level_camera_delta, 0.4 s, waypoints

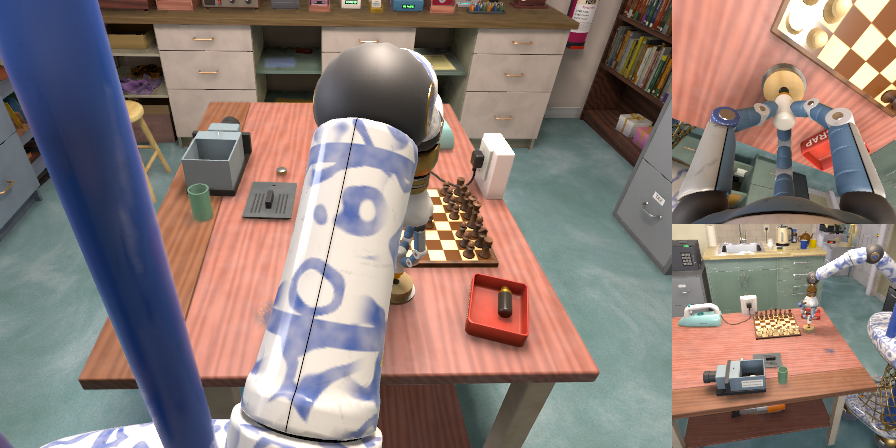R 125 546 627, -1 100 0, 100 1 4, 17, tips 0 -16 145, 14 9 145, -15 9 145. Base. Camera 637, 1 61 79, 100 -2 0

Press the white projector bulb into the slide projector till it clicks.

R524421463499502500505t500529481i465480469m534480470
